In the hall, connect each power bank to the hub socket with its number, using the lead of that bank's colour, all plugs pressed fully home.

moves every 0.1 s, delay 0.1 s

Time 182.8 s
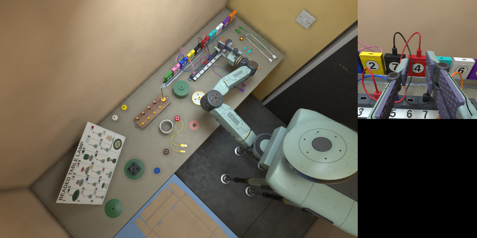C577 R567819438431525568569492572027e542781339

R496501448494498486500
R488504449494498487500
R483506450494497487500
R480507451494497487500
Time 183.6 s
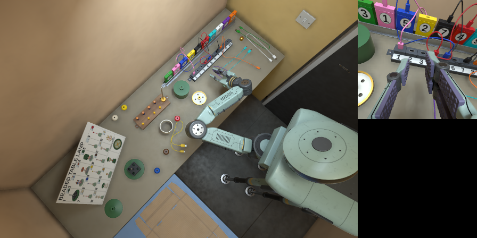C577 R554824393445561556558480579027e522786297

R477509451493496487500
R477508450493496486500
R478508451493496487500
R477508450492496487500
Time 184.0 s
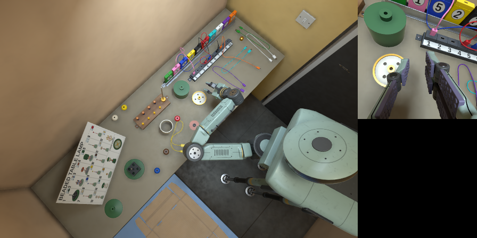C577 R544827372456576547550478584027e520793270

R477508451492496488500
R477508451492496488500
R477508450492495488500
R478508451492495488500
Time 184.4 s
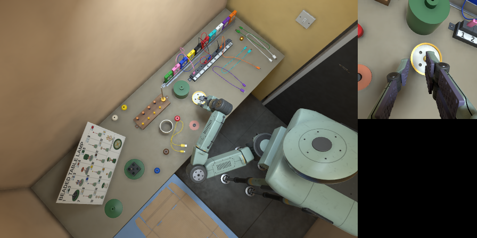C577 R534831350468588535541479589027e526801246

R478508451492495488500e521508459
R477508451492495488500e522506463
R477507450491495489500e521504468
R478507451491496489500e519505474
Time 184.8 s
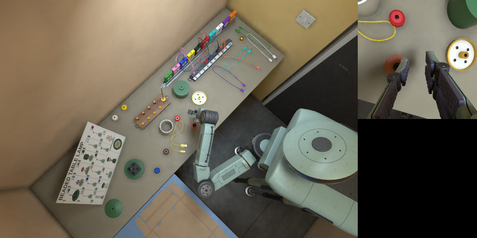C577 R525834329482596523532484593027e536805230

R478508451491496489500e520492474
R479508452491495489500
R479507451490495490500e519473481
R479507452490495490500e519463483
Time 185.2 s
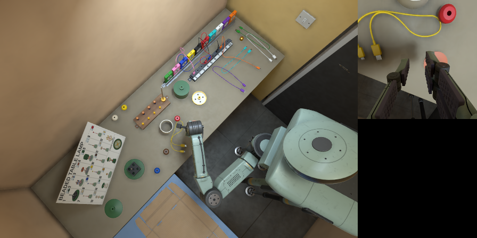C577 R515837308498600509523492597027e545800219

R480505456491495491500e516466488
R485504468494497494500e509477496
R490503479496498496500e505487498
Re501496500
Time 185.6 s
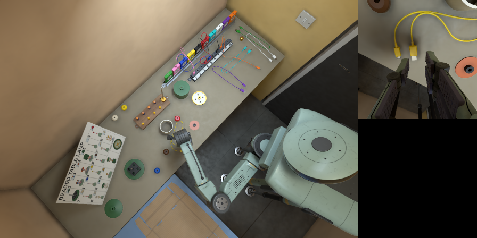C577 R508839292508600500517499598027e550790216

R499500499499500500500
hold
R500500500
R497509500500497500500
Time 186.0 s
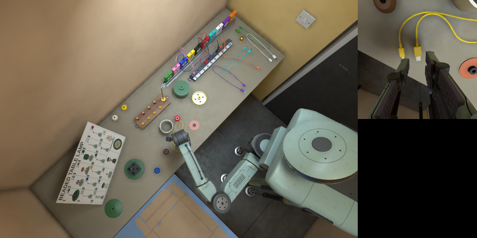C577 R508839292508600499517500598027e549789216

R491526502500493500500
R491533503500492500500
R495528501e498513500
R499519500e500508499
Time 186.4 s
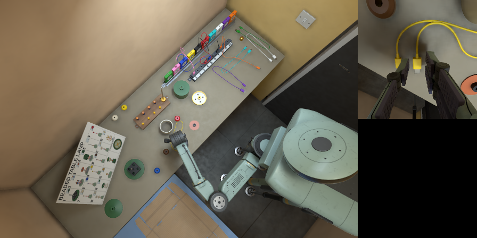C577 R505851293509600500509500600027e548795217

R500511500e500503500
R500506500
R500503500
R500503500
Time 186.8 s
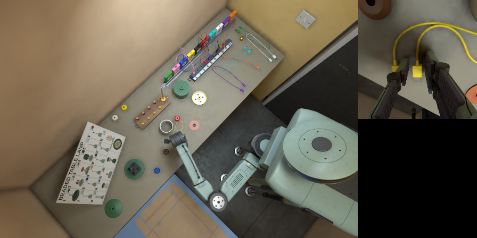C577 R505854293508600500509500600027e548796216

hold
hold
R500503500499500500473
hold
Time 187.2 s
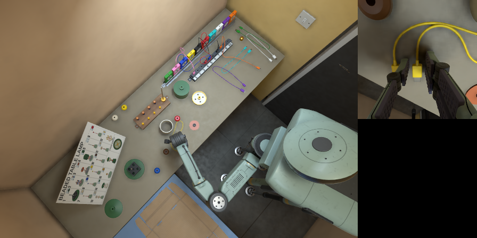C577 R505854293508600500509500600026e548797216

hold
hold
hold
hold
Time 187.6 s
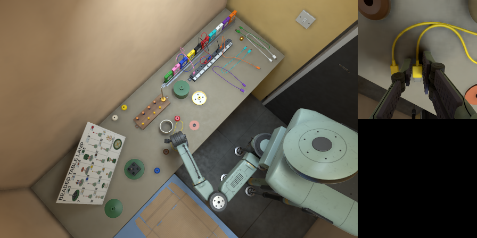C577 R505854293508600500509500600017e548797216

R500502498
hold
hold
hold
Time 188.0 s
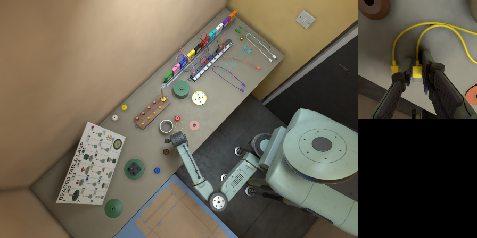C577 R505854293508600500509500600016e548797216

R500488499498501502500
R499473499497502506500
R500458500497504510500e505472501
R501449501496505512500e507467501
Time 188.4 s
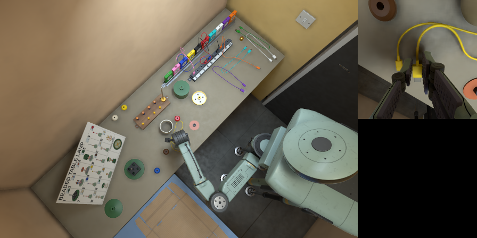C577 R505847293501600497511503599016e548793216

R502445504496505513500e507466503
R503448507497505513500e507469504
R504447508500504513500e509473503
R504448509503503512500e511479499
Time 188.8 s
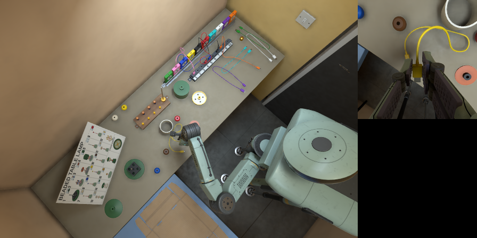C577 R506820295478597493518511598016e553776217

R504448508505502512500e512484497
R504446508507502512500e513486496
R503447507508501512500e513489495
R503447506509501511500e511491496
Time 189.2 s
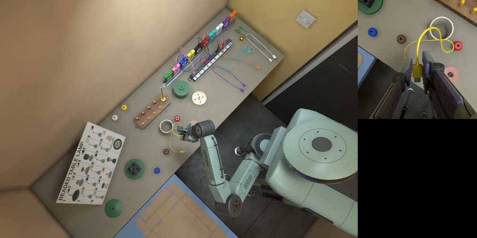C577 R508796299460592503519505598016e559769215

R503446506510501511500e510492497
R502447505511500510500e509493497
R502447505512500510500e507495498
R503446505512501509500e505496499
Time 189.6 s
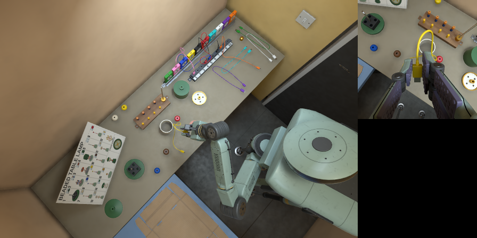C577 R510772301447583518520492598016e563766214

R505447507513502508500e503496501
R507447511514503508500e500496502
R511448516514506508500e497496504
R516453520513509507500e494497506
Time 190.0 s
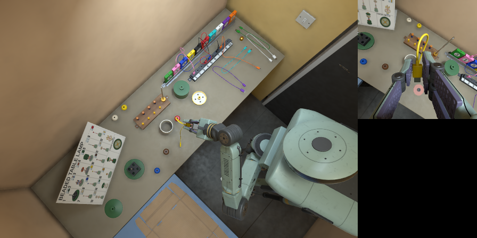C577 R513749306439570536527475593016e563764215

R522460526512512506500e491498508
R528468531509514506500e489497510
R534479535505515506500e489495512
R539487536501515506500
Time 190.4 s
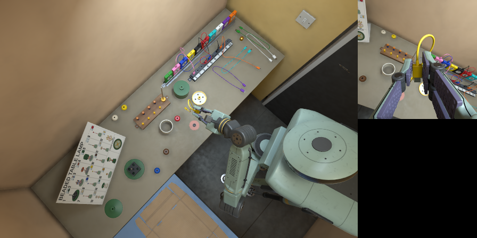C577 R525735319442559556547467582016e559762220

R541495536497514507500e479493523
R541499535495512508500e480490526
R542502534494512508500e489485523
R542503533494513507500e488485527
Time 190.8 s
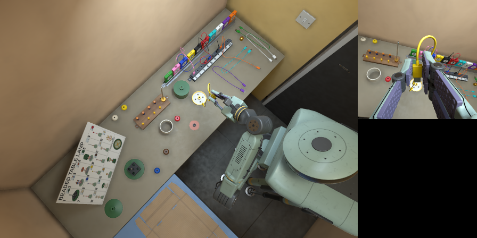C577 R544733334447557563565479573016e552756230

R542504533495513506500e483487533
R542505533495513506500e489484532
R542506533495513505500e495482530
R543505532495513504500e492483537
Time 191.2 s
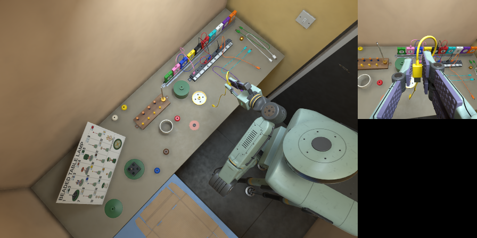C577 R563735349455557568580492560016e548749244

R543505533495513504500e481489555
R539505531496511503500e475498571
R532505525497509502500e480502567
R526503519498507501500e489502554
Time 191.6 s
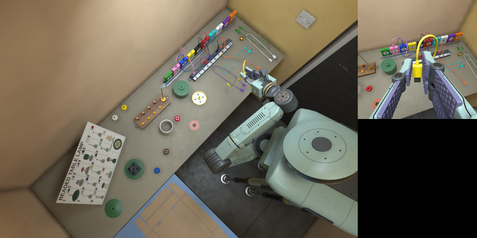C577 R580738362464560571589499546016e540746271

R514502510e496501530
R505501503500501500500
R500500500
hold
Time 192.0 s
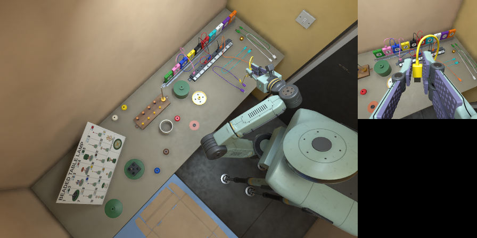C577 R584738364466560572590500543016e539746279

hold
hold
hold
hold
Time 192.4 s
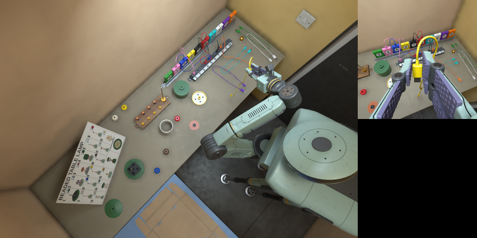C577 R584738364466561572590500543016e539746279

hold
hold
hold
hold
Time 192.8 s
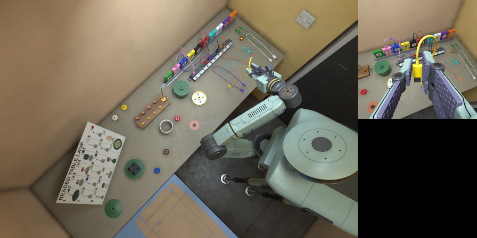C577 R584738364466561572590500543016e539746279

hold
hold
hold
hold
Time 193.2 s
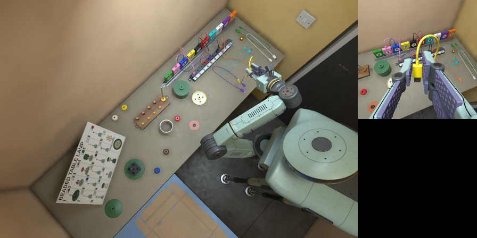C577 R584738364466561572590500543016e539746278

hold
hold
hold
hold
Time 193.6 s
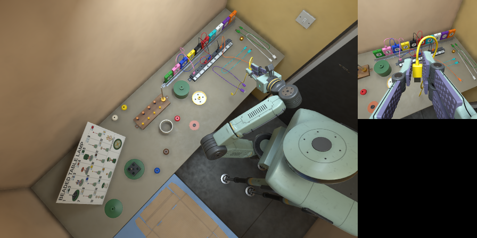C577 R584738364466561572590500543016e539746278

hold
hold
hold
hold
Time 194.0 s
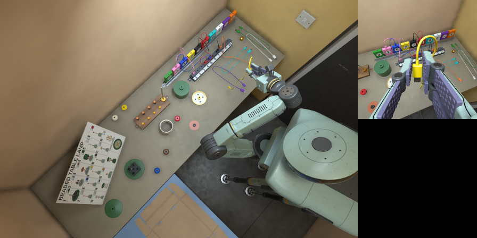C577 R584738364466561572590500543016e539746278

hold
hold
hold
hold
